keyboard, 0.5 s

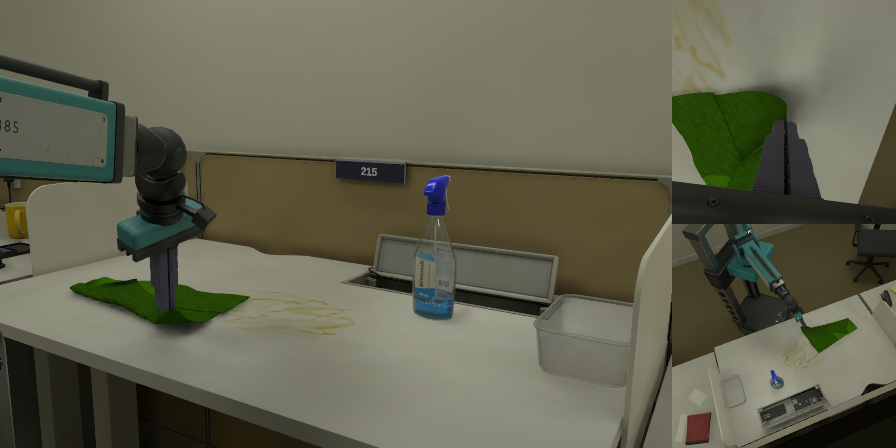R -279 314 992, -11 93 36, -64 21 -74, 2. Camera 372, 0 18 98, 100 0 0

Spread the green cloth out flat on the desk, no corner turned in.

> a4 f28 s10 k1 e1 j2 z22
